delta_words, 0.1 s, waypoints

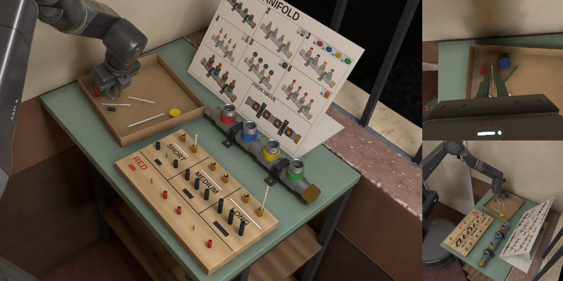R -214 828 974, -30 90 32, 74 1 67, 15. Base. Camera 855, 5 72 70, 100 -7 0

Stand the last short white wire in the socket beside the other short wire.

R down 8 tipaway 0 B500501499
